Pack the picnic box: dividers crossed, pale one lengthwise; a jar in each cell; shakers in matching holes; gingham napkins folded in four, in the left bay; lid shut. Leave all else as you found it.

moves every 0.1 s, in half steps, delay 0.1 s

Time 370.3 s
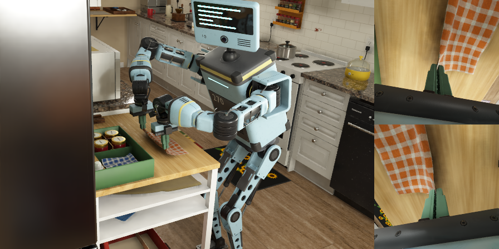C523 R457702711508600505414509449002e455615778 L487703656508600504586491551002e547650613

R469530482 L469528482
R476524485 L477524487
R483512489 L482512492
R490508494 L490508494
R495504497 L495504497
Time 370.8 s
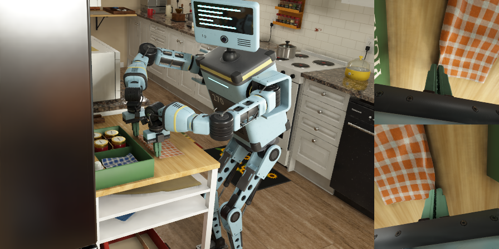C523 R450709707508600505414509449002e454621773 L480709652508600504586491551002e544652616

hold
hold
hold
R500498500500500500506 L500498500500500500506
R500498500500500500521 L500498500500500500521
R500496500 L500496500
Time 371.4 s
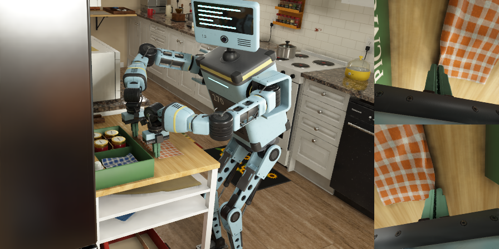C523 R449710706508600505414509449004e454622773 L479710652508600504586491551003e544652616

R500490498498498500515 L500490502500498500517
R503470493498490502500 L504468509500492502500
R508452488497482503500 L508452517499484504500
R510464488496476501500 L510464516499476504500
R506486490498472498503 L509488514498470502503
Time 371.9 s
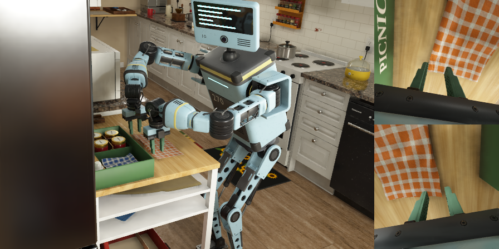C523 R449704705506600504418507443034e455619773 L480704653506600504582493556034e544649615

R504500489498468498500 L508500519498468502500
R505500485496468499500 L509500525500468502500
R507500484496468499500 L514500526501468504500e503500497
R508500482498468500503 L514500528499468504503
R508500482498468500500 L514500526498468502500
